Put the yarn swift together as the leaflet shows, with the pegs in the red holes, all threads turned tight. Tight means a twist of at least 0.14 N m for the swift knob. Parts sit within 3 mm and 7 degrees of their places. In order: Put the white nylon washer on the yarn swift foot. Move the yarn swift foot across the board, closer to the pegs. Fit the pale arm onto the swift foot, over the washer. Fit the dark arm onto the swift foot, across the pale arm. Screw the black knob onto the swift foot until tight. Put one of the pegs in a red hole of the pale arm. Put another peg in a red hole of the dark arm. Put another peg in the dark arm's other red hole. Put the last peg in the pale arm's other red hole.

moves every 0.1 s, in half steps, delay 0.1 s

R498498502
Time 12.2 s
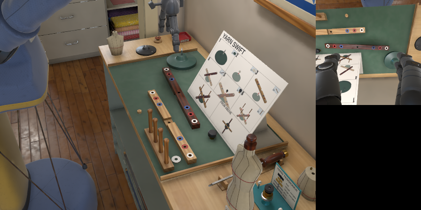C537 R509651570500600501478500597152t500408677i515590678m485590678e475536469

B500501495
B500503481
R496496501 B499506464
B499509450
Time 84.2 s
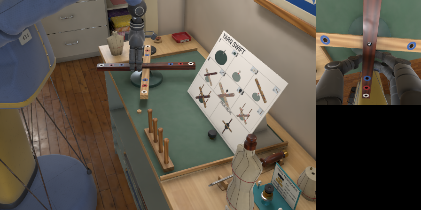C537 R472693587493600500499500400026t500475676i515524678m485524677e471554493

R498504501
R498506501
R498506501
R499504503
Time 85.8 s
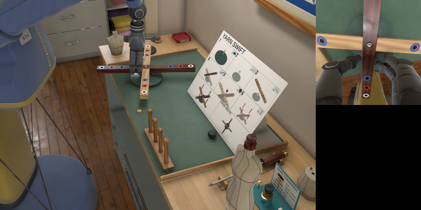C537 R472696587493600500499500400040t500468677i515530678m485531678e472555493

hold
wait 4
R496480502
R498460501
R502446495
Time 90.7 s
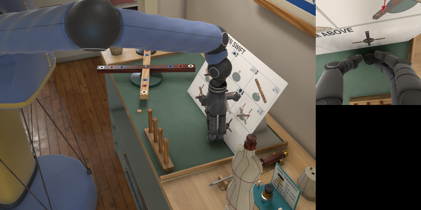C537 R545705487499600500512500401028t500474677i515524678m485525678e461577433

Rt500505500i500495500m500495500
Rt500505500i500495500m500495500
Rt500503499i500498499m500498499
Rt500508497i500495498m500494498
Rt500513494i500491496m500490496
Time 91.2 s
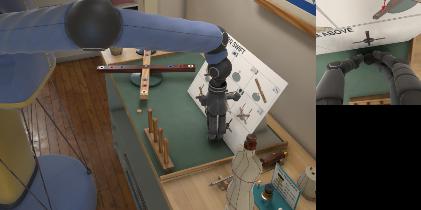C537 R545705487500600500512500401022t500477677i515521679m485522679e461577433

Rt500515494i500489496m500489496
Ri500489496m500488496
hold
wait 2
R495478504500498500500
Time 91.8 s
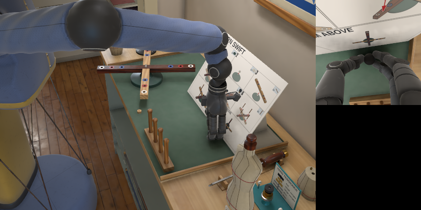C537 R545705487499600500512500401020t500479676i515520678m485522678e461577433

R493462510500496500500
R483460525499490498500
R471466547499482498500
R454472572500474500500
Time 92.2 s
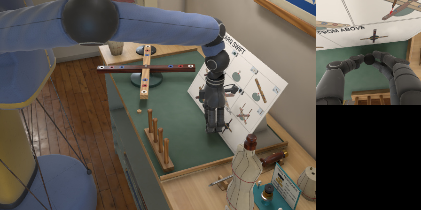C537 R543699491500600500517500402020t500479676i515520678m485522678e459573433

R441474591501466502500e504470527
R435472603501460502500
R433472606500460500500
R433474606500460500500
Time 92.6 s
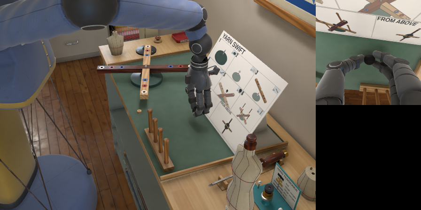C537 R530694511500600500543499410020t500479676i515520678m485522678e459566438

R434474601501460502500
R435474603501460502500
R434474604501460502500e512472554
R434474606501460502500e512472558
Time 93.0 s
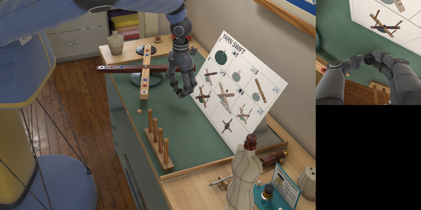C537 R516689533501600499568499427020t500479676i515520678m485522678e462560448

R434474604501460502500e512476558
R434474604501460502500e513478560
R434474604501460502500e511476566
R434474604501460502500e511478570
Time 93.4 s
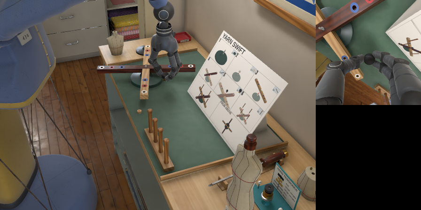C537 R501683556501600499587499451019t500479676i515520678m485522678e464553463

R435474603501460502500e509478571
R439476597503464501500e506480570
R444480588503468501500
R457486569501474502500
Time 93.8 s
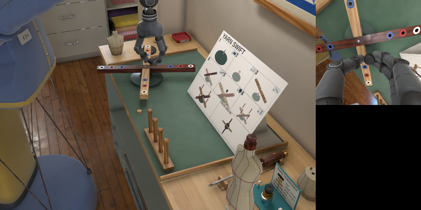C537 R489679575501600500597499475019t500479676i515520678m485522678e465546480

R468494550501480502500
R480510529501488502500
R491522513
R496518506
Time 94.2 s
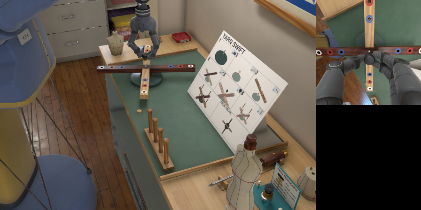C537 R482679587500600500600500491019t500479676i515520678m485522678e466545490

R499508503502500499500
hold
hold
hold
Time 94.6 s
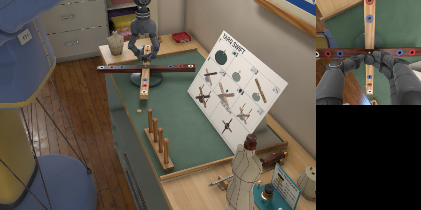C537 R482681587500600501600500491019t500479676i515520678m485522678e467547490

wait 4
R497500504
R500504504
R502508504
R501508502
